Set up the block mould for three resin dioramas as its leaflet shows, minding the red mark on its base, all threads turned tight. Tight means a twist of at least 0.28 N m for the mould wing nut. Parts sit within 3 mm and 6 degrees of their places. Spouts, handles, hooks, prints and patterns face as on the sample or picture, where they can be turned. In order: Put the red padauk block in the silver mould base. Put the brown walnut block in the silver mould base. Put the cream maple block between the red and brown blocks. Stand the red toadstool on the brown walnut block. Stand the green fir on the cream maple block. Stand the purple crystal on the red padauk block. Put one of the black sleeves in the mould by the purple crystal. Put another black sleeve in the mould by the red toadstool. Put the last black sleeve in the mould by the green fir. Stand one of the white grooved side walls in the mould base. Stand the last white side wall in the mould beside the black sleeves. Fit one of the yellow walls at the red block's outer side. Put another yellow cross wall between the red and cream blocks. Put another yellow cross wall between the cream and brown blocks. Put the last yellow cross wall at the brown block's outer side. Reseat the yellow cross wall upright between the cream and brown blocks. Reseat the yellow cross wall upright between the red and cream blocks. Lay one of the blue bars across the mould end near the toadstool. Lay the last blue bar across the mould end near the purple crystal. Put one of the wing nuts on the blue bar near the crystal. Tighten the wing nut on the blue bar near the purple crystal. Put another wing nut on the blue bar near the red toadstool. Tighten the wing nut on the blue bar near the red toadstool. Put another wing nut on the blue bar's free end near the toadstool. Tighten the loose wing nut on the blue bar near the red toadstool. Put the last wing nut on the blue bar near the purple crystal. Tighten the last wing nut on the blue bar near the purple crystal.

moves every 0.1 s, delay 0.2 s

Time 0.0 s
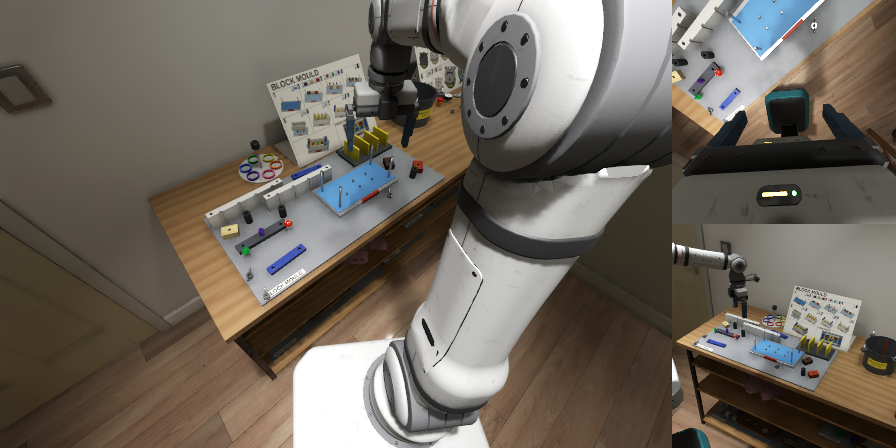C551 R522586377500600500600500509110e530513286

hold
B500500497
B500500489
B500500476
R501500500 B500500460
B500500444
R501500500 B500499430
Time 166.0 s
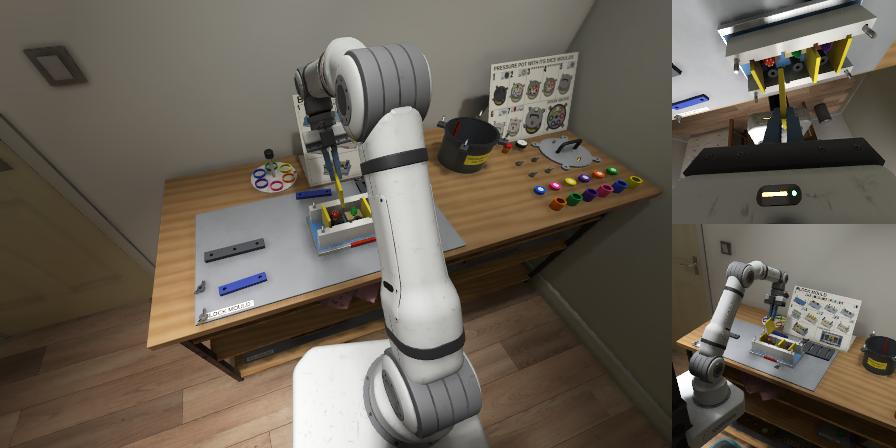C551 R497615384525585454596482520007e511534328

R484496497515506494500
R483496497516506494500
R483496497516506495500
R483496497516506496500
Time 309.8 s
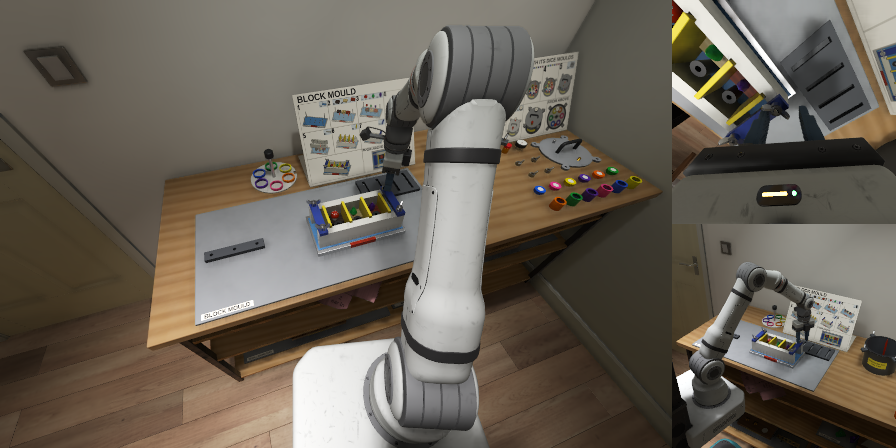C551 R538639405501600500527500596042e535530327

R510503487
R513501486
R505500494
hold
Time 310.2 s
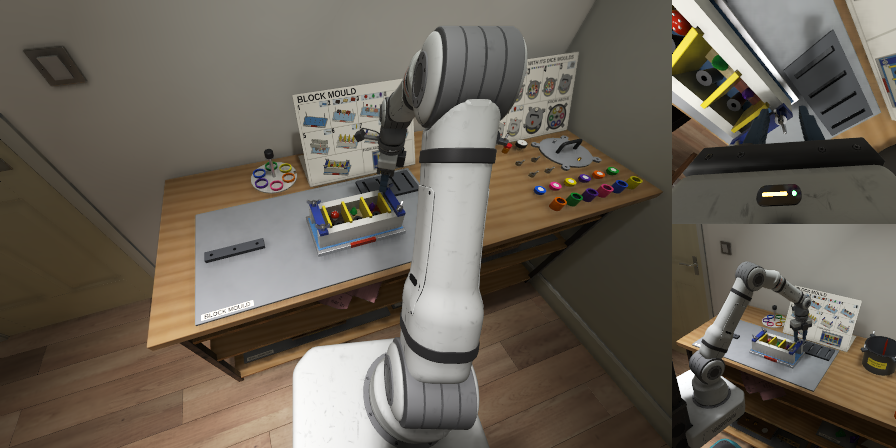C551 R537639403501600500527500596042e534530326

R500500500500500500460
R501500500500500500460
R500500500500500500460
R499500500500500500460
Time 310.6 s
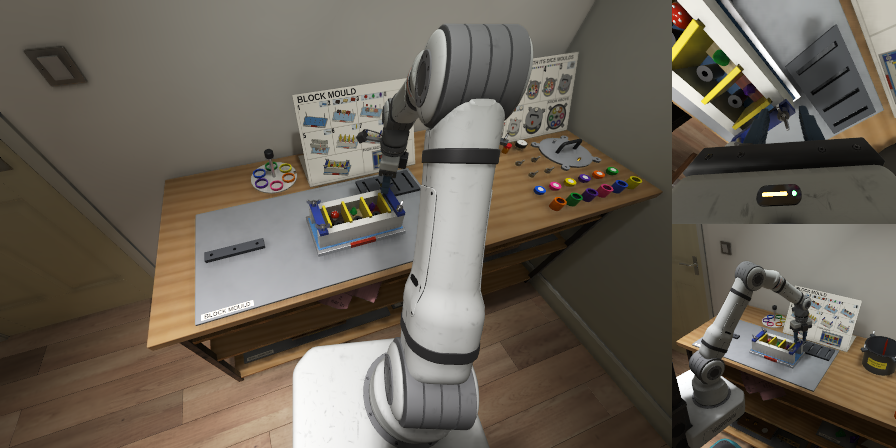C551 R537640403501600500527500596040e534530326

hold
hold
hold
hold
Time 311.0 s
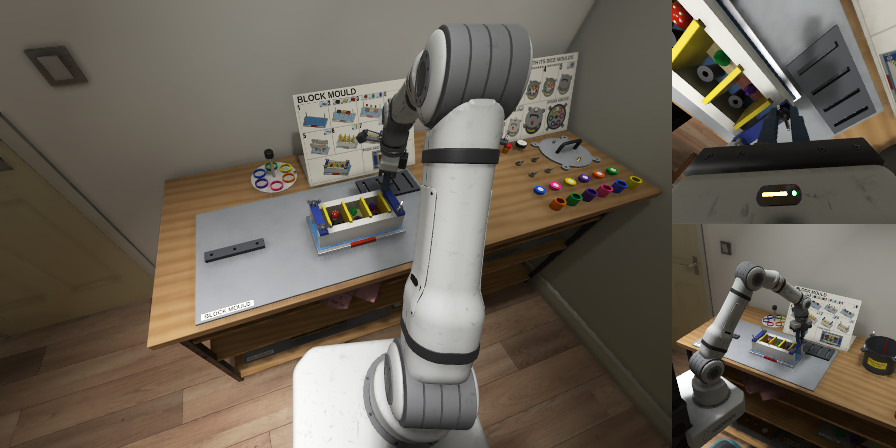C551 R537640403501600500527500596016e534530326

R501500501500503500500
R501500501500520500500
R501500501500538499500
R501500501500548499500
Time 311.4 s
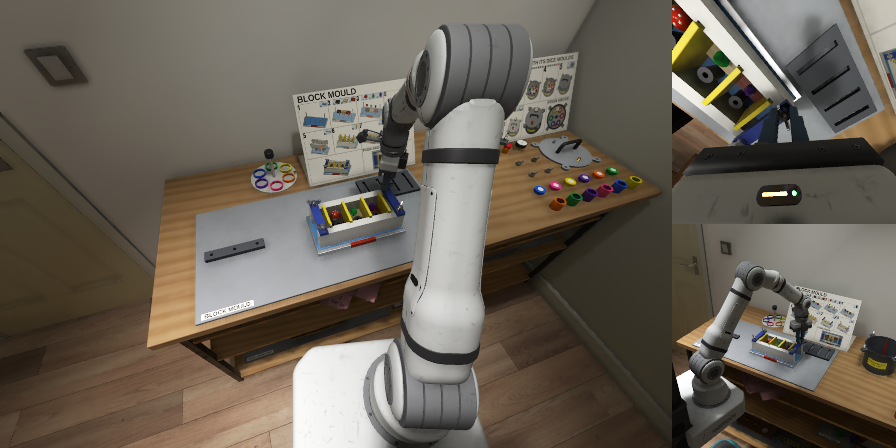C551 R537640403501600500537500593016e534530326

R501500501500550499500
R500500500501550499500
R500500500501550499500
R500500500501549499500
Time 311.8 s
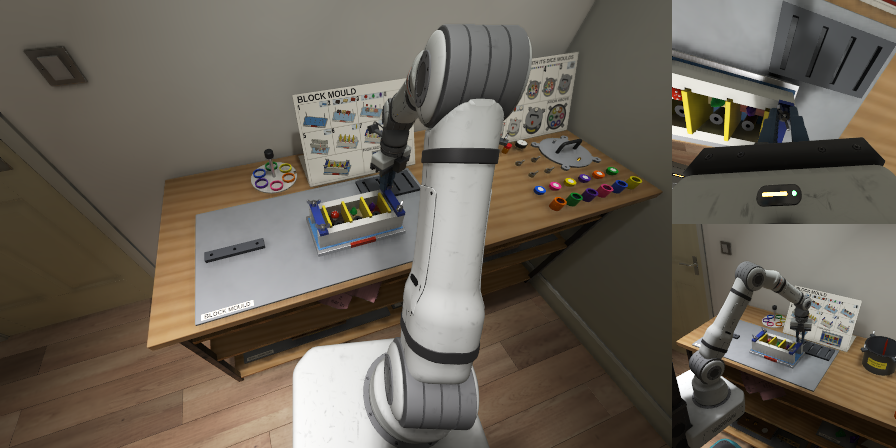C551 R537640403501600499588500547016e534530326

R500500500501549499500
R500500500501549499500
R499500500501550499500
R499500500501550499500
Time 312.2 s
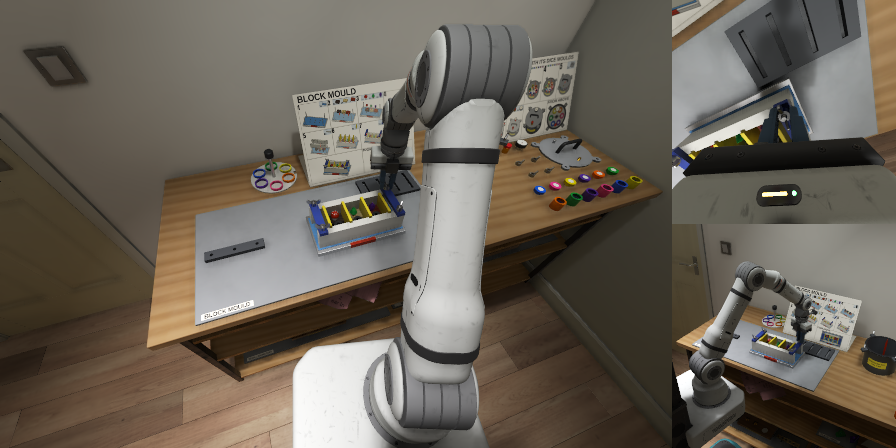C551 R537640403501600499599499486016e534530326

R499500500500547499500
R499499500500538499500
R499499500500528499500
R498499500500523499500
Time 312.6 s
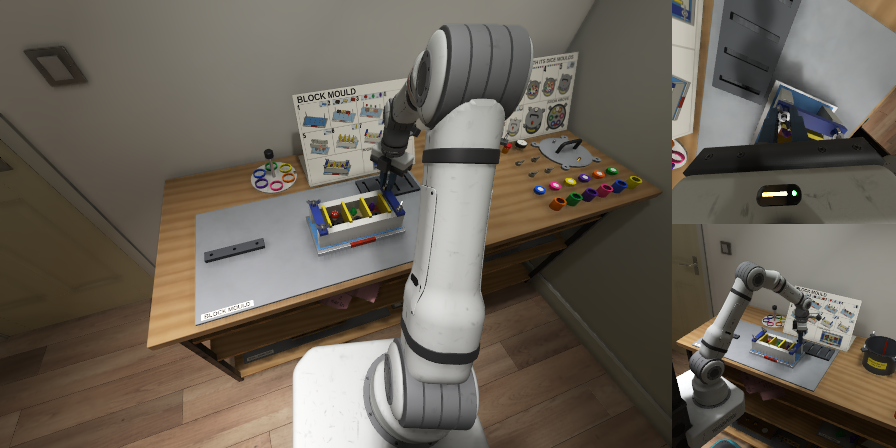C551 R537640403501600499563499423016e534530326

R498499500500522500500
R498499501500522500500
R499499501501521500500
R499499501501517500500
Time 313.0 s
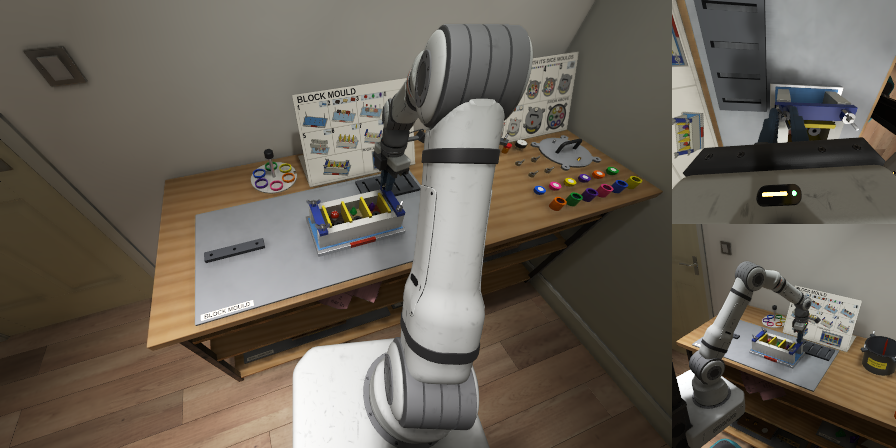C551 R537640403501600499536499407016e534530326

R499499501500512500500
R499499501500509500500
R499499501500509500500
R500500500500500500500
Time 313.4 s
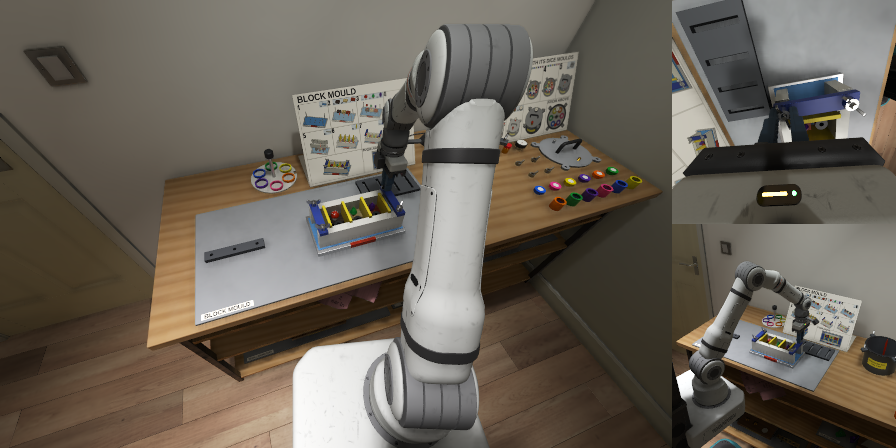C551 R537640403501600499519499402016e534530326

hold
hold
hold
hold
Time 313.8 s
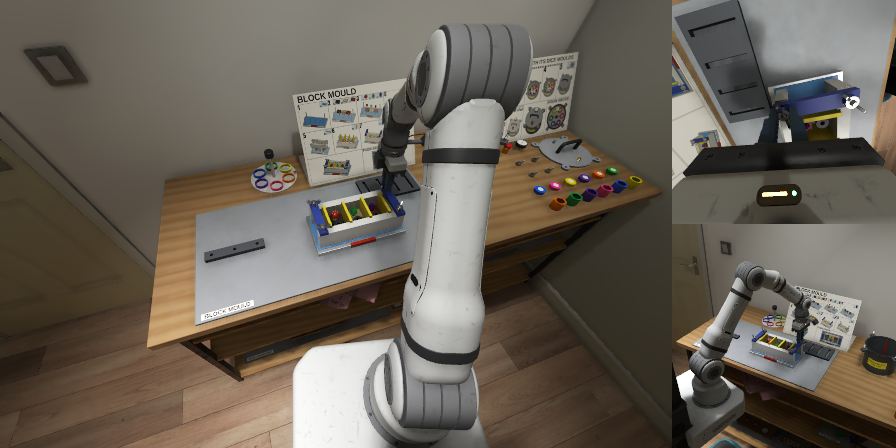C551 R537640403501600499518499402016e534530326

R500500500500499500510
R500500500500499500507
hold
hold
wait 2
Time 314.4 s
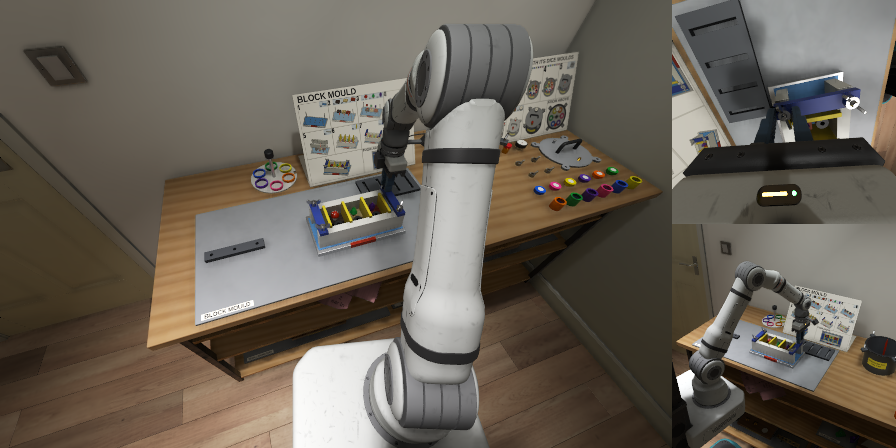C551 R537640403501600499519499402023e534530326

R500492500
R500483500
R500471498
R500464493
R499461482
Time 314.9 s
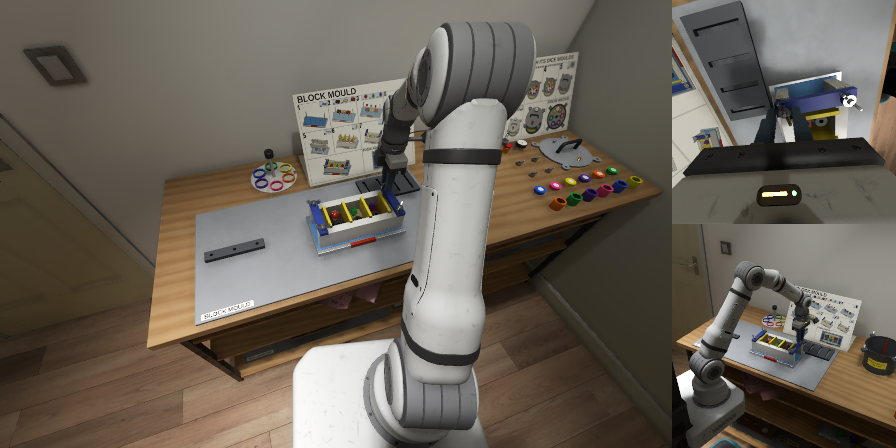C551 R537635402501600499519499402023e534528323

R499465470500500500540
R499473459500500501540
R499480453500500501540
R499483452500500500540
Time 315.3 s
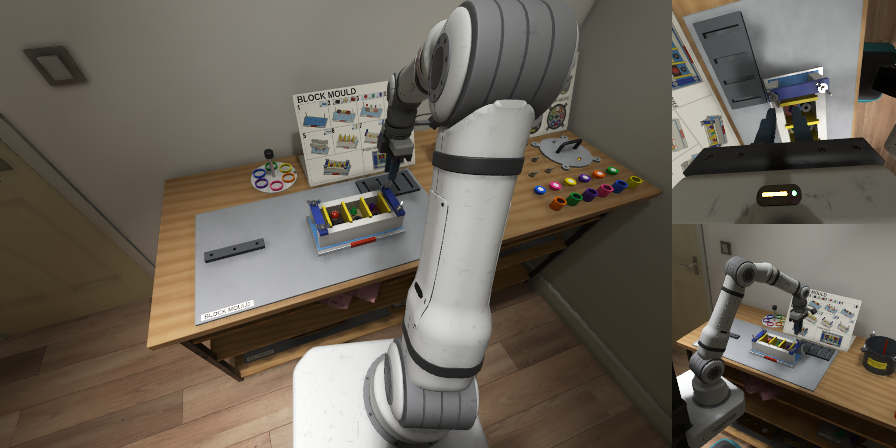C551 R537622395501600500519500402023e534522313

R499485455500500500540
R499489466499500500540
R499493478499500501540
R499497490499500500540
